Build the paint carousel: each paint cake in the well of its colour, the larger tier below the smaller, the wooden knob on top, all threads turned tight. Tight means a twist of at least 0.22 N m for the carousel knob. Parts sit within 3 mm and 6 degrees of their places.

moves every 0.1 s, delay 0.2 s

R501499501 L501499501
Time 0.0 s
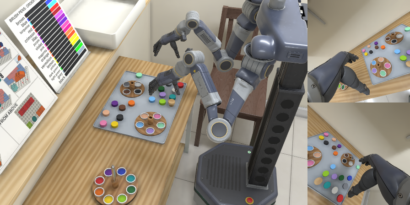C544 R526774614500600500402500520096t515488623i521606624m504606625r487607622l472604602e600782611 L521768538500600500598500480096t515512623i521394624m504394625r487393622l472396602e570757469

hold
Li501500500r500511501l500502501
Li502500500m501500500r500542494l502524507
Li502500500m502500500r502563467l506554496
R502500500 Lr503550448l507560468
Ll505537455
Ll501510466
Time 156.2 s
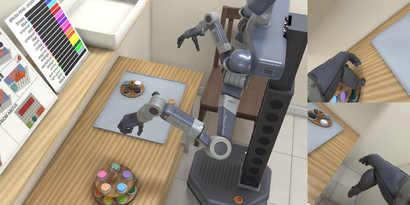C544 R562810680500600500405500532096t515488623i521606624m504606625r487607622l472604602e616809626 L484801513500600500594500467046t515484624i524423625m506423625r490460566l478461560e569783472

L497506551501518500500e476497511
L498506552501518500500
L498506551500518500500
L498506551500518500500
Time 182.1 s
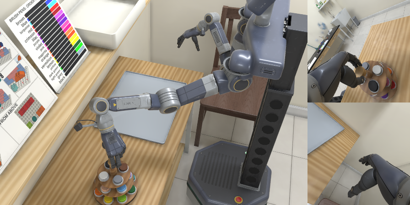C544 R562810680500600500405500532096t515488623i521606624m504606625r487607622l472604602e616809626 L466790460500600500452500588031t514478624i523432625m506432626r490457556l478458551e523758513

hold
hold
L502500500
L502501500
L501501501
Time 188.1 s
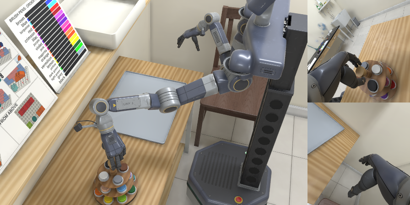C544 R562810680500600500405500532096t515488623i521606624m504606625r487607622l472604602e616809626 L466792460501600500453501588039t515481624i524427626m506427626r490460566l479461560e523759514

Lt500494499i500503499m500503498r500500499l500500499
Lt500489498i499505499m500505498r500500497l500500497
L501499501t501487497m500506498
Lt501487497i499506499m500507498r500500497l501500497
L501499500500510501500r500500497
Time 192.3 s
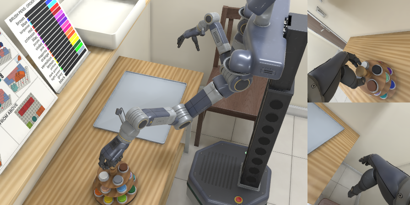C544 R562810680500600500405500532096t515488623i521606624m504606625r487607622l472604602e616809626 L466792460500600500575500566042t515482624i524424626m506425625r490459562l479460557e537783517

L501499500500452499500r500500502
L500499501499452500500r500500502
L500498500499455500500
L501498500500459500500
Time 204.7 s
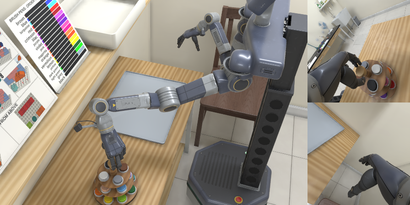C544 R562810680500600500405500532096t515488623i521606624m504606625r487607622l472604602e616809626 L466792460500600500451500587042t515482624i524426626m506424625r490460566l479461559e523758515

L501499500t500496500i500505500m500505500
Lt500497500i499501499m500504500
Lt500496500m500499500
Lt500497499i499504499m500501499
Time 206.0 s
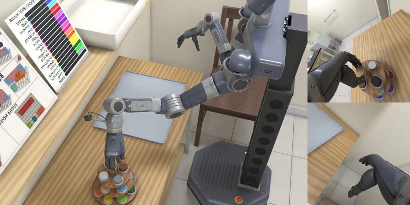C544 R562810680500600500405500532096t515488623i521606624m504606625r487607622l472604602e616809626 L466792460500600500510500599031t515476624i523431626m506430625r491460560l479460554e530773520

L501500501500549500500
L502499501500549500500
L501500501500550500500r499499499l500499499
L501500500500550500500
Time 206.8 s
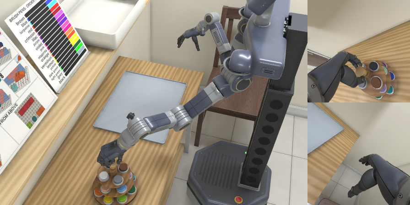C544 R562810680500600500405500532096t515488623i521606624m504606625r487607622l472604602e616809626 L466792460501600499600499497030t515477624i524432625m506431625r490458557l478458551e536779507

L501499500500543501500
L501499500500537501500
L501499501500529500500
L501499501500516500500
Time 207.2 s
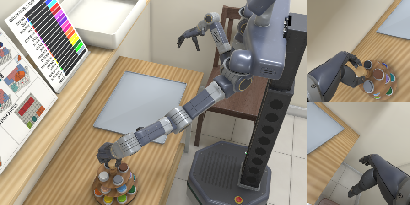C544 R562810680500600500405500532096t515488623i521606624m504606625r487607622l472604602e616809626 L466792460500600500575499434031t516477624i524432626m506431625r490457556l478458551e533766493

hold
hold
L501499500500498501500t499490498m500503500
L501499500500494500500t500496499i500502499m500501499
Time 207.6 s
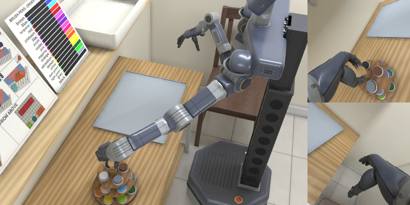C544 R562810680500600500405500532096t515488623i521606624m504606625r487607622l472604602e616809626 L466792460500600500560500420031t516477624i524432626m506431625r490457556l478458551e532757487

L501499501500481500500t500501500i500499500m500499500
L501500501500469500500t500502500i500498500m500499500
L502500501500462500500t501503500i500497500m500497500
L502499501500456500500t501504500i500496500m500496500e503533535
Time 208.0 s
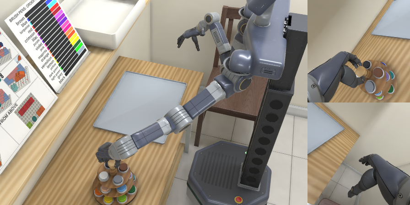C544 R562809680500600500405500532096t515488623i521606624m504606625r487607622l472604602e616809626 L465792460500600500579500439034t515479624i525430626m506430625r490457556l478458551e533766493

L502499501500453500500t500504500i499495500m500496500r500502503l500501502
L501499501499452500500t500502500r500503504l501503503
L501498501499451500500r500502506l500502505
L501498501500451500500l500501503
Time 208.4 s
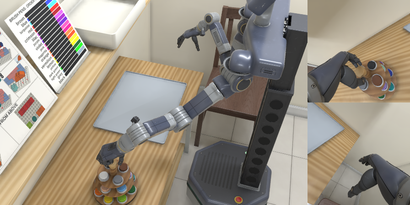C544 R562810680500600500405500532096t515488623i521606624m504606625r487607622l472604602e616809626 L466793460500600500600500505042t516483624i524425626m506425625r490459558l478460553e536779507

L500499501500452500500l500500502
L500499501500452500500t499499500m500499500r500500502l501500502
L501499500500451500500r500500502
L500499500500451499500r500500502l500500502
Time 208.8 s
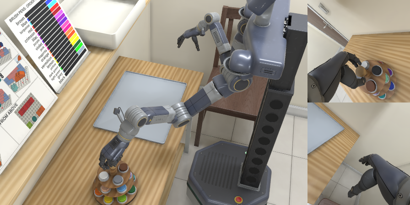C544 R562810680500600500405500532096t515488623i521606624m504606625r487607622l472604602e616809626 L466792460500600500570500571043t515483624i524424626m506425625r490460563l478461557e536783518

L500499501500451499500r500500502l500500502
L501499501499451500500r500500502
L501499500499454500500
L501498499500459500500
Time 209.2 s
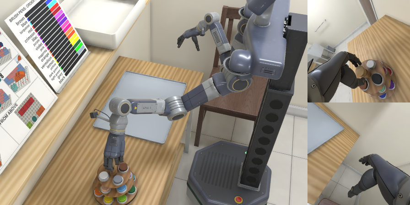C544 R562810680500600500405500532096t515488623i521606624m504606625r487607622l472604602e616809626 L466793460500600501512499599043t515482624i524424626m506424625r490460565l478461559e532777521

L501498499500463500500
L501499500500475500500
L502499501500490500500
hold
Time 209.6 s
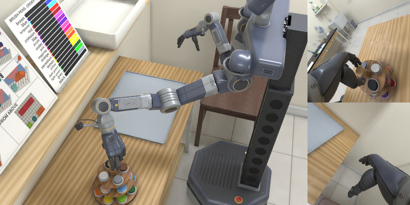C544 R562810680500600500405500532096t515488623i521606624m504606625r487607622l472604602e616809626 L465792460500600500452500588043t515482624i524424626m506424625r490460566l478461560e523758515

hold
Lt500498500i500502500m500501500
L501500500t500495500i500506500m500505500
hold
Lt500496500i500506500m500504500
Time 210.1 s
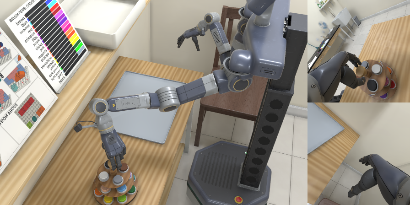C544 R562810680500600500405500532096t515488623i521606624m504606625r487607622l472604602e616809626 L466792460500600500451500587039t515480624i524427626m506426625r490460566l478461560e523758515

Lt500496500i500501500m500504500
Lt500497499i500503499m500501500
Lt501492498i499505498m500502499r500500498l500500498
Lt501489497i499507498m500504498r500500497l501500497
Lt501490498i499506499r500500497
L501499501500511500500t501490498i499507499m500504499r500500497l501499497
L502499501500526500500r500500497
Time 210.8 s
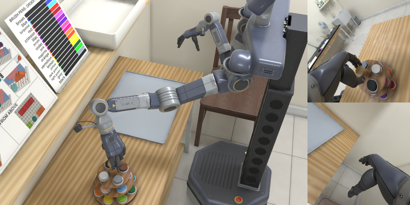C544 R562810680500600500405500532096t515488623i521606624m504606625r487607622l472604602e616809626 L465792460500600500451500587031t515476624i524430625m506430625r490460564l479461557e523758515

L502499501500535501500r500500497l500500498
L501499501500542500500t500489498m500504499r500500497l500500498
L501499501500547500500m500505499l500500498
L501499501500549500500r500499497l500499498
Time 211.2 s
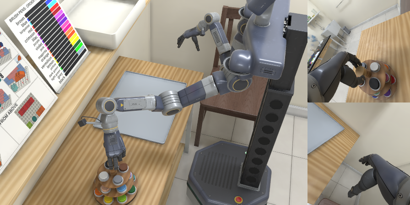C544 R562810680500600500405500532096t515488623i521606624m504606625r487607622l472604602e616809626 L466792460500600500481500598031t516476624i524430625m506430625r490460561l479460555e527769519

L502499500500549500500l500499498
L502499500500549500500
L501499500500550500500i499508498r499499499l500499499
L501499501500550500500
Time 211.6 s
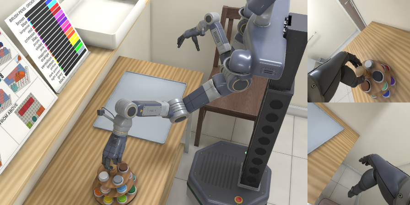C544 R562810680500600500405500532096t515488623i521606624m504606625r487607622l472604602e616809626 L466792460500600500552500585031t515476624i524430626m506430625r490459557l479459552e535781520

L502499501500549500500e497491478
L501499500500550500500t500488497r500498499
L501499500500550500500
L501499501500549500500
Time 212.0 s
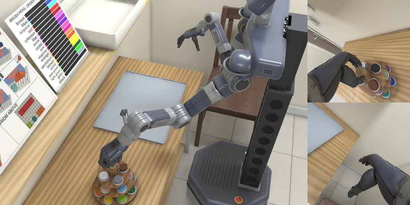C544 R562809680500600500405500532096t515488623i521606624m504606625r487607622l472604602e616809626 L466793460501600499598499518031t515476624i524431625m506430625r490458556l478459551e535779509

L501499500501548500500
L501499500501543500500
L501499500500537501500
L501498501500531501500
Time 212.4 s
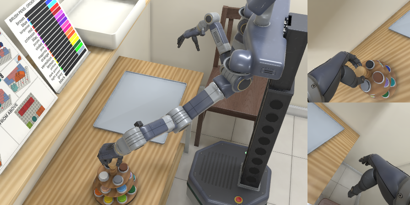C544 R562810680500600500405500532096t515488623i521606624m504606625r487607622l472604602e616809626 L466793460501600500585499447031t515477624i524431625m506431625r490457556l478458551e533767493

L501498501500518500500
L501499501500506500500
hold
hold
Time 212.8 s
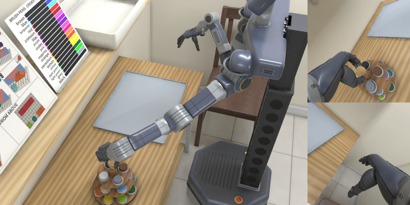C544 R562810680500600500405500532096t515488623i521606624m504606625r487607622l472604602e616809626 L466793460501600500560500420031t515477624i524431625m506431625r490457556l478458551e532757487

L502499500500498500500t500491498i500504499m500503499
L502499500500494500500t500497500i500501500m500501500
L501499501500482500500t500501500i500499500m500499500
L501499501500470500500t500503500i499498500m500498500
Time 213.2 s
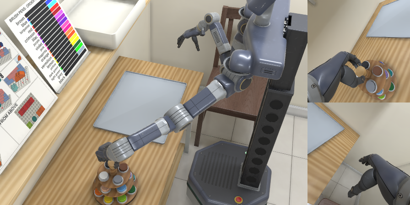C544 R562810680500600500405500532096t515488623i521606624m504606625r487607622l472604602e616809626 L466793460500600500561500420031t515477624i524431625m506430625r490457556l478458551e533757487

L502499501500463500500t501503500i500497500m500497500e501534531
L502499501499457500500t501504500i500496500m500496500
L501499501499453500500t500502500r500501502l500501501
L501499501500452500500i500498500r500502503
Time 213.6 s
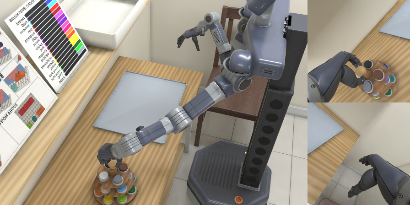C544 R562810680500600500405500532096t515488623i521606624m504606625r487607622l472604602e616809626 L466793460500600500587500451036t515479624i524428625m507428625r490457556l478458551e533770496

L501498501500451500500i500499500m500499500r500502507l501502505
L501498501500451500500r500500504l501501504
L500499501500452500500r500500502
L500499501499452500500r500500502l500500502
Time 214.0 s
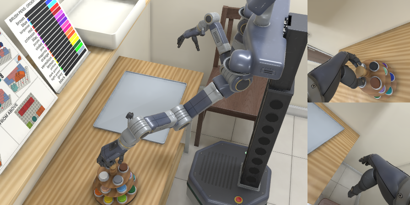C544 R562810680500600500405500532096t515488623i521606624m504606625r487607622l472604602e616809626 L466792460500600500595500531041t515481624i524425625m507425625r490459561l478460554e536782513

L500499501499451500500
L500499500500451500500r500500502l500500502
L501499500500451500500r500500502l500500502
L501499500500451499500
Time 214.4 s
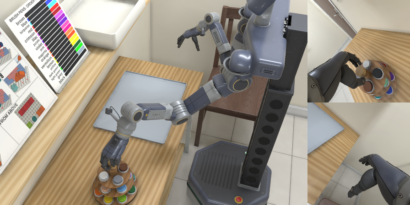C544 R562810680500600500405500532096t515488623i521606624m504606625r487607622l472604602e616809626 L466793460500600500557500582042t515482624i524425625m507425625r490459563l478461557e535782520

L501499500500453499500r500501501
L501498500499458500500r500501501l501500501
L501499500500463500500
L502499499500473501500
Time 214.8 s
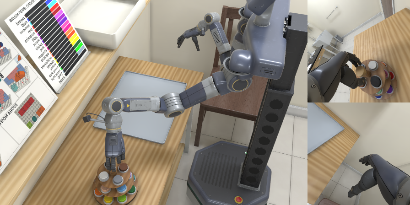C544 R562810680500600500405500532096t515488623i521606624m504606625r487607622l472604602e616809626 L466793460501600500479500598042t515482624i524425625m507425625r490459565l478461559e526766519

L502499500500488501500
L501499501500497500500
hold
hold
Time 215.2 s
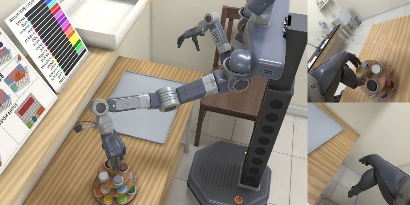C544 R562810680500600500405500532096t515488623i521606624m504606625r487607622l472604602e616809626 L466792460500600500450500586042t515482624i524425625m507425625r490460566l479461560e523757515

hold
Lt500495500i500505500m500505500
hold
Li500505500m500505500
Lt500496500i500504500m500504500
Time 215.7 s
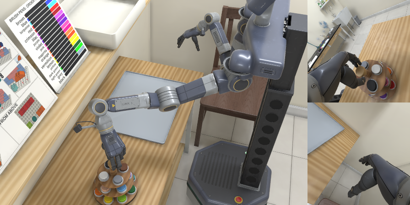C544 R562810680500600500405500532096t515488623i521606624m504606625r487607622l472604602e616809626 L465792460500600500449500586037t515479624i524428625m507427625r490460566l479461560e523757515

Lt500498500i500502500m500501500
Lt501493499i499503499m500503499r500500498l500500498
Lt501488497i499505498m499505498r500500497
Lt501488497r500500497l501500497
L501499501500509500500t501487497i499507499m500507498r500500497
L502499500500523500500r500500497l501500498
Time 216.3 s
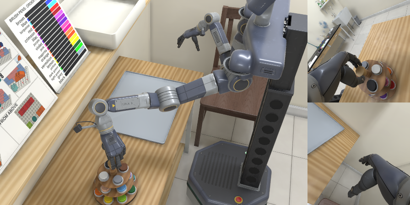C544 R562810680500600500405500532096t515488623i521606624m504606625r487607622l472604602e616809626 L465792460500600500450500586031t515476624i524430625m506430625r490460564l479461558e523757515

L502499501500534500500r500500497l500500498
L501500501500541500500r500500497l500500498
L501500501500546500500
L501499501500549500500t499488497r500499497l500499498
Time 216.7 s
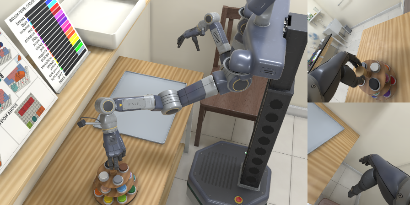C544 R562810680500600500405500532096t515488623i521606624m504606625r487607622l472604602e616809626 L466792460500600500486500599030t516476624i524430626m506430625r490460560l479461555e529772520

L501500500500550500500e514520501
L501500500500549500500
L501499501500549500500r499499499l500499499
L501499500500550500500
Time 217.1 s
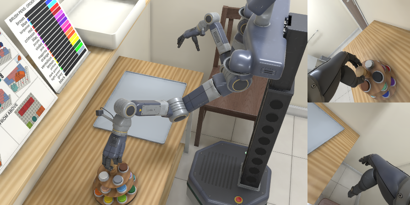C544 R562810680500600500405500532096t515488623i521606624m504606625r487607622l472604602e616809626 L466793460500600500557500583030t515476624i524431625m506430625r490459557l479460553e535782520

L501500500500550500500
L501499500500550500500r500499499l500499499
L501499500501550500500
L501499500501550500500
